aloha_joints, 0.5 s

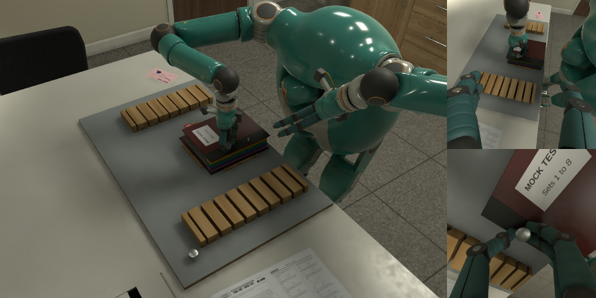R joints 96 55 -70 130 85 -90 -117, 359 -93 92, -1 0 -100, -85 -53 1, 15, tips 0 -16 145, 12 15 146, -12 17 146. L joints 89 111 -41 137 -33 55 -130, 325 145 328, 5 -71 -70, -100 -6 -1, 126, tips 0 75 145, 12 -74 147, -12 -74 147. Torso joints 407. Base. Camera 983 643 947, -47 -57 -67, -77 64 0
[1.553, 1.938, -0.718, 2.390, -0.584, 0.961, -2.268, 1.00, 0.000, 0.075, 0.145, 0.012, -0.074, 0.147, -0.012, -0.074, 0.147, 1.671, 0.962, -1.218, 2.263, 1.478, -1.566, -2.037, 0.12, 0.000, -0.016, 0.145, 0.012, 0.015, 0.146, -0.012, 0.017, 0.146, 0.407, 0.000, 0.000, 0.000]

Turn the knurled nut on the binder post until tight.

[1.553, 1.939, -0.718, 2.390, -0.584, 0.961, -2.268, 1.00, 0.000, 0.075, 0.145, 0.012, -0.074, 0.147, -0.012, -0.074, 0.147, 1.630, 0.951, -1.169, 2.271, 1.464, -1.610, -0.930, 0.00, 0.000, 0.009, 0.133, 0.012, -0.003, 0.138, -0.012, -0.001, 0.138, 0.407, 0.000, 0.000, 0.000]
